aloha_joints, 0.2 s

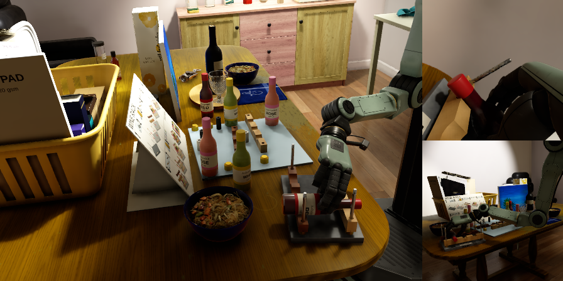R joints -7 6 95 42 -48 -70, 665 189 70, 54 14 -83, 45 78 42, 44, tips 21 25 148, 31 88 150, 8 89 150, -13 52 67. Torso joints 624. Base. Camera 1233 747 666, -39 -79 -47, -88 47 -6
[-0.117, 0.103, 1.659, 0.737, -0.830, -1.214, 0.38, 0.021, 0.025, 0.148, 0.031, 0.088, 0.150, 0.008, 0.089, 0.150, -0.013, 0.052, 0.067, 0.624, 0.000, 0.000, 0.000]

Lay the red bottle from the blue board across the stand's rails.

[-0.117, 0.102, 1.658, 0.737, -0.827, -1.218, 0.30, 0.022, 0.025, 0.148, 0.031, 0.087, 0.150, 0.008, 0.088, 0.150, -0.013, 0.052, 0.067, 0.624, 0.000, 0.000, 0.000]
